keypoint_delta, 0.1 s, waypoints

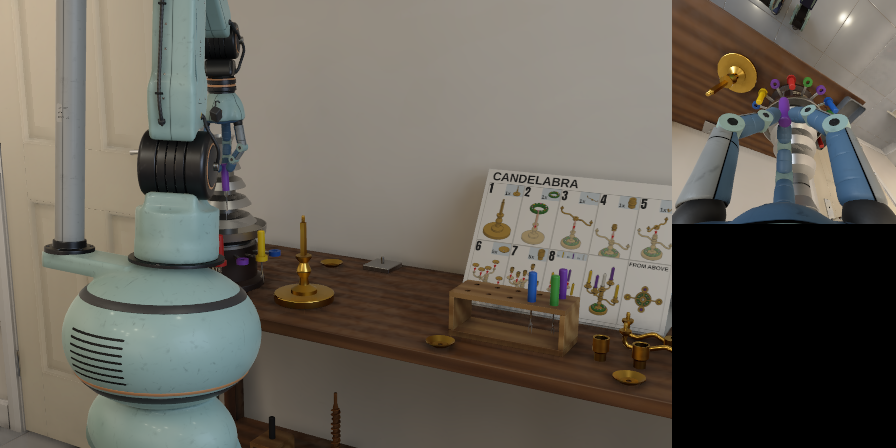R -230 330 1880, 1 100 0, -85 1 52, 10, tips 0 -12 146, 12 7 146, -10 7 145. Base. Camera 626, 0 24 97, 100 0 0

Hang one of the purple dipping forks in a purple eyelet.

R419546536490500508504499494t500514493i482489489m516493491 B500500500
